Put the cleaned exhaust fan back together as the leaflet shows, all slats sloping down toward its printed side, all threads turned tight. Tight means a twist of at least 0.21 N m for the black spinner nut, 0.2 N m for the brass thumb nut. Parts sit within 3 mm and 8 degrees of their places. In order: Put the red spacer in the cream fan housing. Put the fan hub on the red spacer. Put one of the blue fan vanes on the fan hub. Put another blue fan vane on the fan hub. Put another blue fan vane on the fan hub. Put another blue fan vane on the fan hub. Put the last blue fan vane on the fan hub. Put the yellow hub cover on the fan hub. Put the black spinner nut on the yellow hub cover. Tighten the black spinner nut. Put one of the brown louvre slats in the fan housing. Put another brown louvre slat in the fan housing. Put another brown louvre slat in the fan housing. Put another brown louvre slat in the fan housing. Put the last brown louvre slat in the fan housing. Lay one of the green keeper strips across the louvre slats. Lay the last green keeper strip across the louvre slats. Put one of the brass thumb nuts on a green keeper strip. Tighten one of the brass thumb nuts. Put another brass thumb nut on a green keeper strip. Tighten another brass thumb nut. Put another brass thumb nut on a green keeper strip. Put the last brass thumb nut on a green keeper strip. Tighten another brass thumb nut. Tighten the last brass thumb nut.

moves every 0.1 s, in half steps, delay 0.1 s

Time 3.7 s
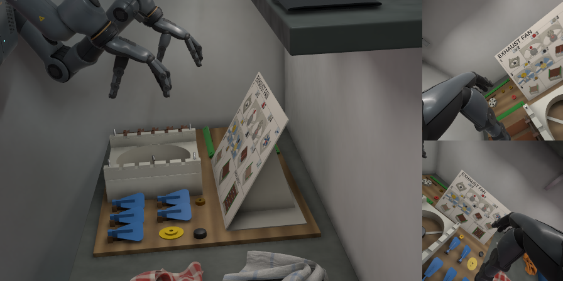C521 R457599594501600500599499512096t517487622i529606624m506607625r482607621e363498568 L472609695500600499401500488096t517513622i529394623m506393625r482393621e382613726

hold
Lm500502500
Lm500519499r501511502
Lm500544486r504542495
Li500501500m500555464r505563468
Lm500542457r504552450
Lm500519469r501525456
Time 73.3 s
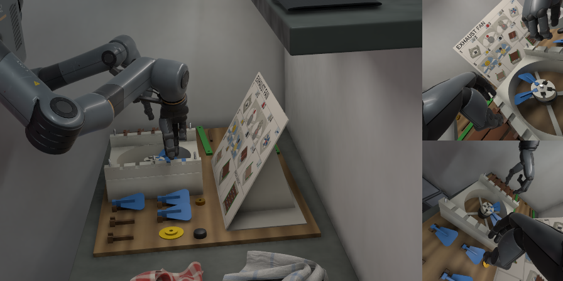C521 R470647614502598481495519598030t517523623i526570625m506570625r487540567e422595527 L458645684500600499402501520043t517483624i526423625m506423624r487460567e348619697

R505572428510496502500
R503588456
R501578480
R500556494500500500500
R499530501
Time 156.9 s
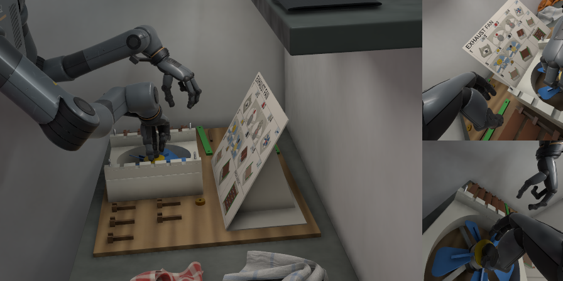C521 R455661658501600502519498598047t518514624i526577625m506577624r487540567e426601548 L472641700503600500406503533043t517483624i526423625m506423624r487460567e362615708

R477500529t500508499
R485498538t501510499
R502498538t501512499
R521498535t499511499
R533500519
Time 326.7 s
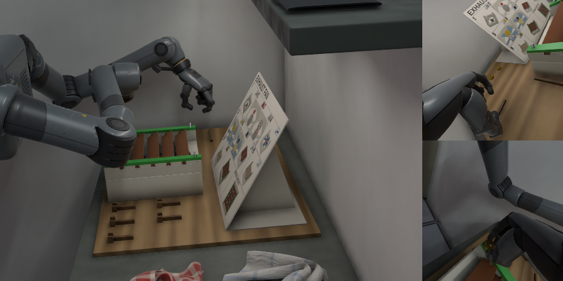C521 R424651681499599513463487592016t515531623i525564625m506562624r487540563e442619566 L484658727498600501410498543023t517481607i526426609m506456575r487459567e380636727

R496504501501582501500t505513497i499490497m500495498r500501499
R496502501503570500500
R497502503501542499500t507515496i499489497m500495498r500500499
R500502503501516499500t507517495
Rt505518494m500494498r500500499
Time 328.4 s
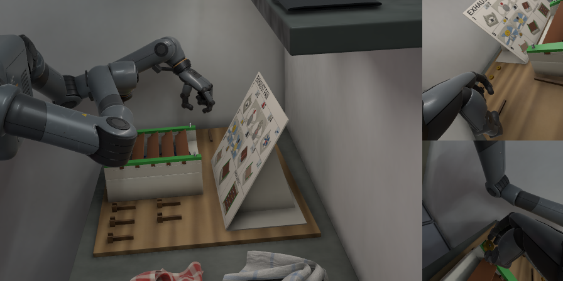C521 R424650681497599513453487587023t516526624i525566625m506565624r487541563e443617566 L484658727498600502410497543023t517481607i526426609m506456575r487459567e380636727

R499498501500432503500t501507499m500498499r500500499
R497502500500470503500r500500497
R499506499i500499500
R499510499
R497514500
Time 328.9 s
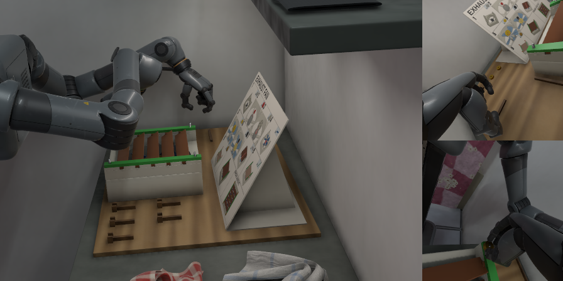C521 R424650681490599511417486554014t517532623i525561624m506563624r487540563e442614578 L484658727498600502410497543023t517481607i526426609m506456575r487459567e380636727

R496514501
R497514500
hold
R497514500499522499500
R497514500499550499500
R497516500499572499500
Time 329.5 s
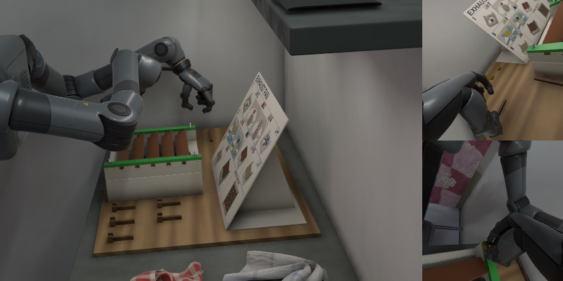C521 R424650681491599511421486559014t516531623i525560623m506563623r487540563e443614576 L484658727498600502410498543023t517481607i526426609m506456575r487459567e380636727

R497516500497582500500e498520442
R499514501500588500500t501505499i500499501m500498500e489532453
R500512503500590500500t501506499e483544472
R501510504500584500500t502508498e476552495
R504510504500576500500t503509498m500497499
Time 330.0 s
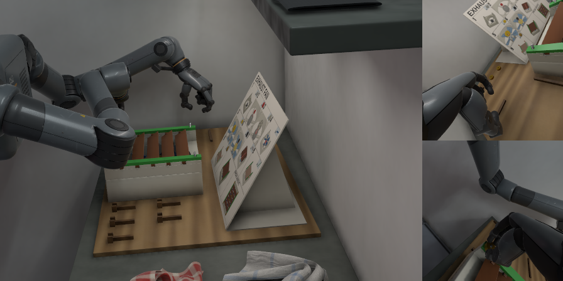C521 R423650681501599514482487597014t515530623i525558623m506563624r487540563e442620563 L483657727498600502410498543023t517481607i526426609m506456575r487459567e380636727

R507510505501554499500
Rt502506499
hold
hold
R506510500497502500500t501507498
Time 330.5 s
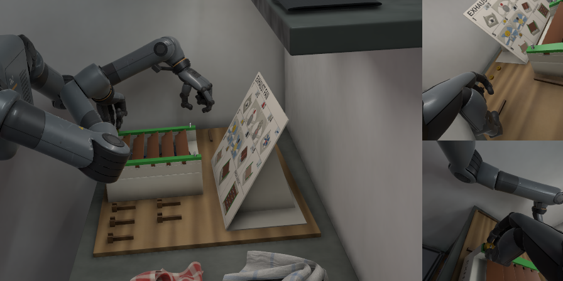C521 R423650681506599514519485597013t516530623i524558623m506562624r487540563e438628565 L483657727498600502410498543023t517481607i526426609m506456575r487459567e380636727

R506508500t501503499i500501500m500499500
R506506500497498500500t500499500i500500499m500500499
R506500500500488500500i500501500m500501500
R506498500500456500500t500498500i500502500m500502500
R506498497499422501500t500498500i500503501m500503501
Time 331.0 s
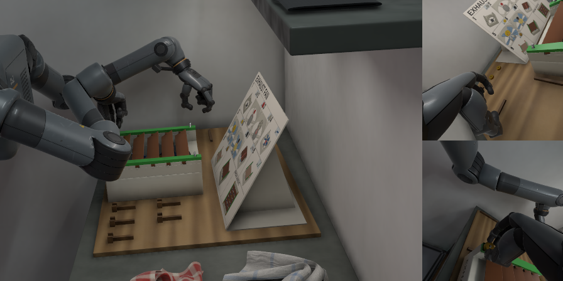C521 R423650681505599513510486599015t516529623i525559623m506562623r487540563e438627565 L483658727498600501410498543023t517481607i526426609m506456575r487459567e380636727

R506498497499406501500t500498500m500502500e530434503
R506498500501406501500t500501500i500504501m500501501r500500502
R501500501501406501500t501503499i500501500r500500504
R500500500501406501500t501509498i500498499m500497499r500500502
R499498501501428501500t501512497i500495499m500495498r500501498
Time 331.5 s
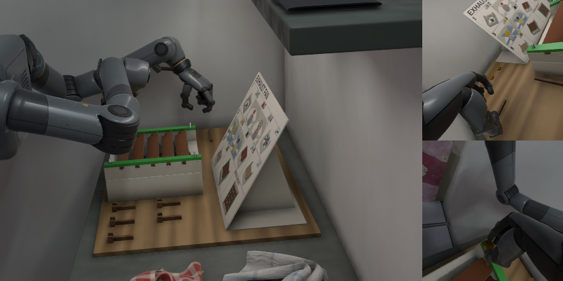C521 R424650681494599512432487572018t517529623i525564624m506565624r487540566e444613569 L484658727498600502410497543023t517481607i526426609m506456575r487459567e380636727

R499502501501468501500t501506499i500497500m500498499r500500497
R497506500t500503499r500500497
R497512500t500502500
R496514501497500500500
R497516500i500501500
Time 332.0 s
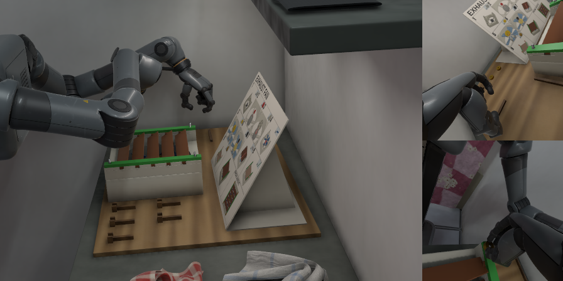C521 R424649681490599511417486554012t517532623i525560624m506562623r487540562e443612578 L484657727498600502410497543023t517481607i526426609m506456575r487459567e380636727

Rr500500501
R497516500
R497516500499518499500
R497516500499546499500
R497516500499570499500
R499516501497584500500
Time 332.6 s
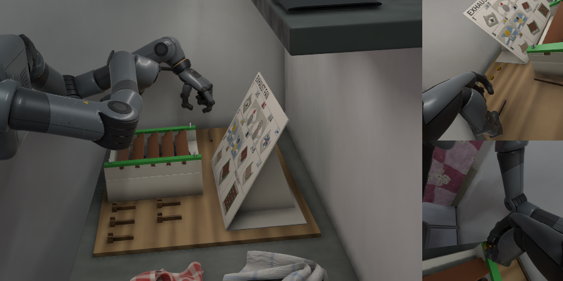C521 R424650681493599512426486566013t516532623i525560623m506562623r487540563e444613573 L483658727498600502410498543023t517481607i526426609m506456575r487459567e380636727

R500514503500588500500t501505499i500500501m500498500e495522450
R500512503500588500500e484546471
R500512503500586500500m500499500
R501512504500580500500i500502501
R504512504501558499500i500502501
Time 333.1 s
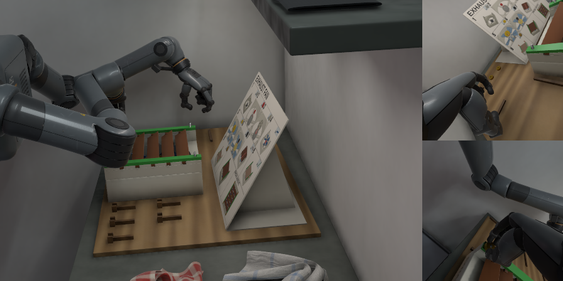C521 R423650681502599514494487599013t515531623i525558623m506563624r487540563e442620563 L483657727498600502410498543023t517481607i526426609m506456575r487459567e380636727

hold
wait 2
R507510502t502505499
R507508502t501502500i500501500
R507506502t499500500i500501500m500501500 L506502500
R504502502t500499500 L522502485500490500500
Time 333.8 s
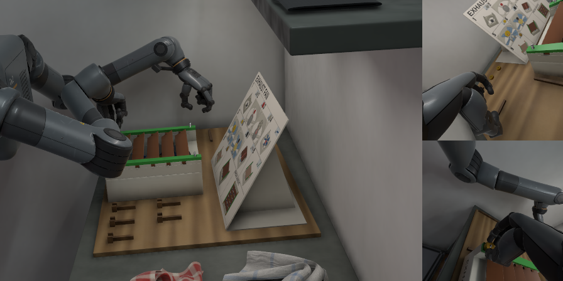C521 R423650681506599514518486597013t516531623i525559623m506562624r487540563e439625565 L483657727498600502410498543023t517481607i526426609m506456575r487459567e380636727

R506494500t500499500i500502500m500503500 L540504469500476500500
R512478489500500500500t500498499i500503500m500503500 L562510452500462500500
R520464471499494501500t500497499i500504500m500504500 L578514437500456500500
R532468446497486500500t500491500i501511501m500509501r500500502 L584522429500460500500
R547482424497480500500t501492501i501511502m500507501 L583530430501472499500
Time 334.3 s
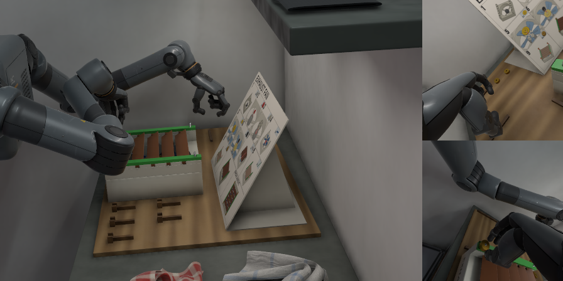C521 R426646679506599512517487598019t516528623i525562623m506566624r487540563e441622563 L496659718497600501402497519023t517481607i526426609m506456575r487459567e389638722

R557492408496476501500r500500503 L583534430500486497500
R563496400496474501500i500504500m500502500 L584536432
R566496397496472501500 L578540437
R566496397496472501500i500501500 L566542445501500499500
R566494397496472501500 L544544462
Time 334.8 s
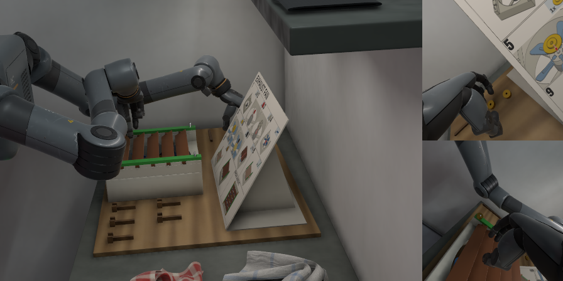C521 R443643651503599510492490599037t517520624i526573624m506574624r487540566e439611532 L520670698497600500400497506023t517481607i526426609m506456575r487459567e411637705

R564496398494474500500 L521542481
R564498398494474500500 L506528495
R564500398494472500500
R566502397494472500500
R567506396494472500500 L500500500
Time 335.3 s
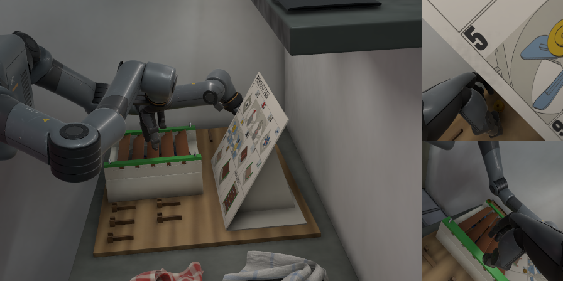C521 R459642626502600507469494595037t517520624i526574625m506574624r487540566e433606519 L525676694498600501400498505023t517481607i526426609m506456575r487459567e413638703

R567508396494472500500
R566508397493472498500
R564508398494474497500
R561506404496474498500
R549506423494480500500e508486506
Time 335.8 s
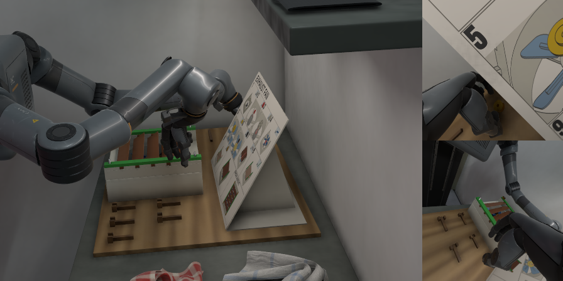C521 R477643598503600504446498584037t517520624i526574625m506574624r487540566e430604515 L525676694498600501400498505023t517481607i526426609m506456575r487459567e413638703

R534504448496486498500
R517502471
R505502493497498500500
R500500500
hold
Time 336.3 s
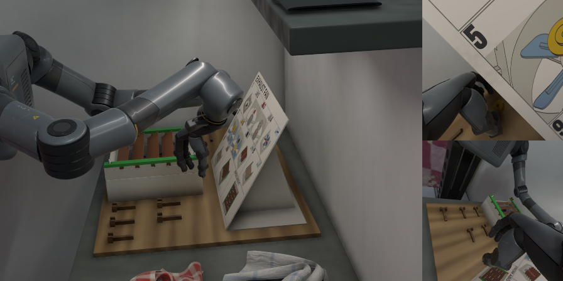C521 R485644585503600503436500577037t517520624i526574625m506574624r487540566e431602516 L525676694498600501400498505023t517481607i526426609m506456575r487459567e413638703

L500502500
L499512501
L497524500
L497528500
L500524500
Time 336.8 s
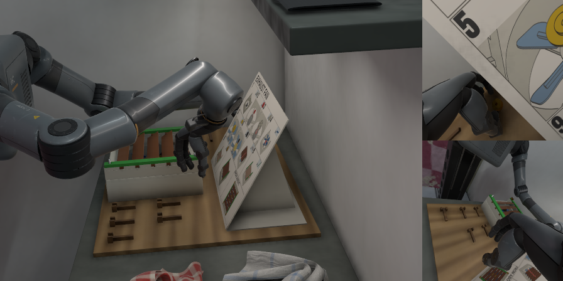C521 R485644585503600502436500577037t517520624i526574625m506574624r487540566e431602516 L524679694498600501400498505023t517481607i526426609m506456575r487459567e412638702

L500514500
L499504499
Lt500498500i500502500
Lt500495500i499505500
L500502500
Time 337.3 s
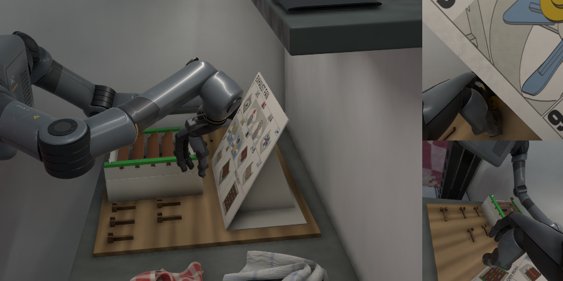C521 R485644585503600502436500577037t517520624i526574625m506574624r487540566e431602516 L524682694498600501400498505023t517480607i526427609m506456575r487459567e412639702

Li499505500
Lt500498500i499505500
hold
Lt500498500i499504500
Lt500497500i499504500
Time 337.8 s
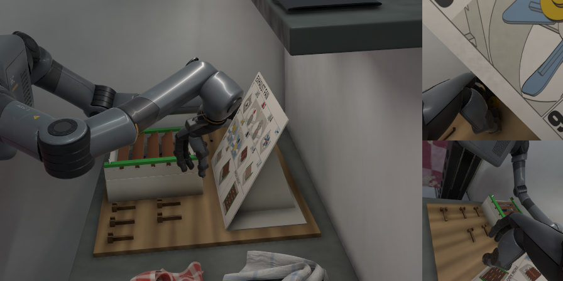C521 R485644585503600502437500577037t517520624i526574625m506574624r487540566e431602516 L524682694498600501400498505014t517475607i526434608m506456575r487459567e412639702

Lt500497500i500504500
Li500502500
Lt500500499m500500499
Lt501498498i500503498m500500497r500500497
Lt501495498i500505497
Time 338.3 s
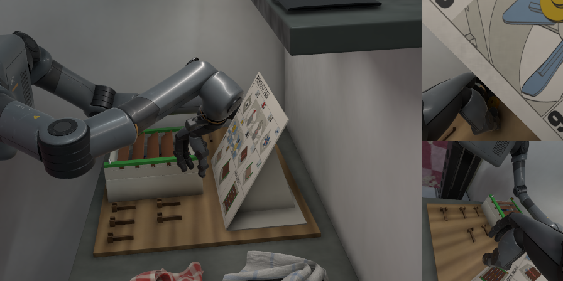C521 R485644585503600502437500577037t517520624i526574625m506574624r487540566e431602516 L524682694498600501400498505010t517473608i525436609m506456575r487459567e412639702

Li500505498m500500497r500500497
Lt501495499i500506498m500500497r500500497
Lm500500497r500500497
Lm500500497r500500497
Lm500500497r500500497
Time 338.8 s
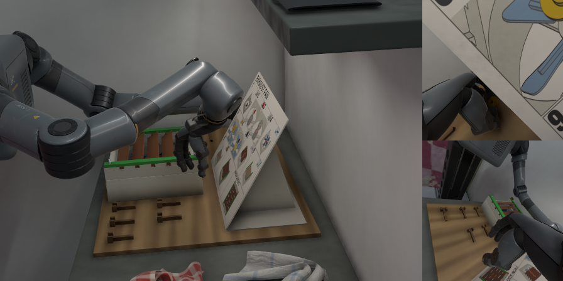C521 R485644585503600502436500577037t517520624i526574625m506574624r487540566e431602516 L524682694498600501400498505009t517472607i525437608m506456569r487459561e412639702

L500496500
L500486500m500500497r500499497
L500464500
L497438500
L487408501499504499500m500499498r500499499
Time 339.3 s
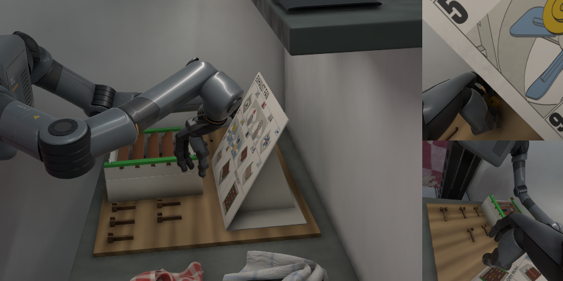C521 R485644585503600502436500577037t517520624i526574625m506574624r487540566e431602516 L524679694498600501400498505009t517472607i525437608m506456566r487458558e412638702

L470390503500510500500
L438398503499518501500
L411418503499526501500
L391444499500534503500
L381462492500538503500
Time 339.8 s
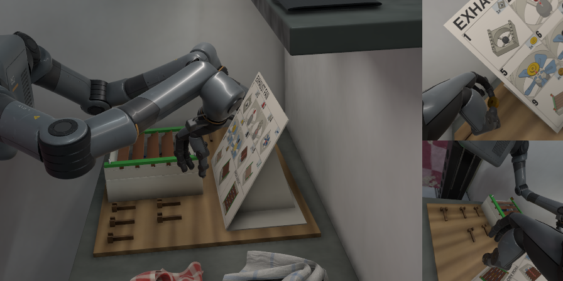C521 R485644585503600502437500577037t517520624i526574625m506574624r487540566e431602516 L512654694499600500402499518009t517472607i525437608m506455564r486458557e406637712

L378474482499538501500
L380476469499538501500
L391478448500532503500
L404478428500526503500
L431480406500514503500
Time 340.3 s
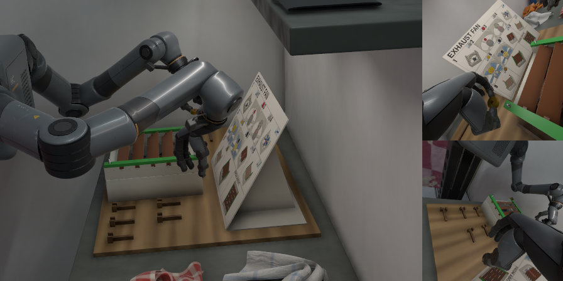C521 R485644586503600502436500577037t517520624i526574625m506574624r487540566e431602516 L480646687499600501413499549009t517472607i525437608m506455564r486458557e386642720

L459480389e519512477
L489478378e554506467
L513478375499502501500e577498460
L531486380
L544498385
